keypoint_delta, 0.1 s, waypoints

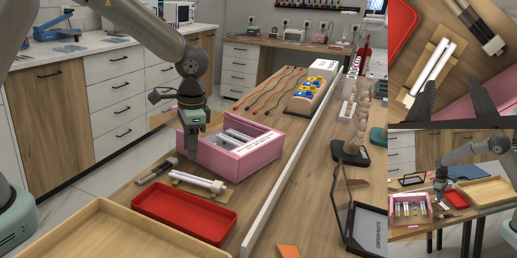R 3 377 680, 1 100 0, -22 0 98, 43. Camera 1283, 1 42 91, 100 -3 0

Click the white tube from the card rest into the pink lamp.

R546491451464499503534499498
